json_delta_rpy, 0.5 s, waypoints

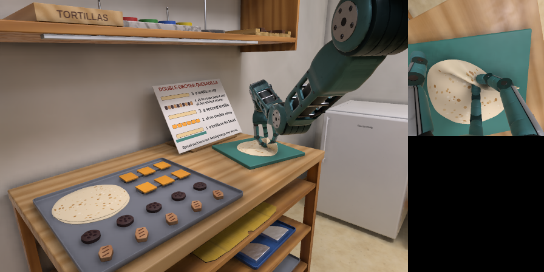R 454 -444 32, -16 -8 -98, -47 88 0, 65, tips 0 -103 144, 8 5 151, -9 5 152. Base. Camera 13 546 384, 59 -76 -28, -79 -61 -3

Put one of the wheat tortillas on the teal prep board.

{"arm": {"position": {"x": -1.0, "y": 0.1, "z": -5.8}, "rotation": {"roll": 4.9, "pitch": -9.1, "yaw": -0.3}, "grip": 0.34, "thumb": {"thumb_x": 0.0, "thumb_y": 0.1, "thumb_z": 0.2}, "index": {"index_x": -7.4, "index_y": -4.1, "index_z": -4.2}, "middle": {"middle_x": 8.0, "middle_y": -4.4, "middle_z": -4.5}}, "base": {"forward": 0.1, "left": 0.0, "turn_left": 0.0}}
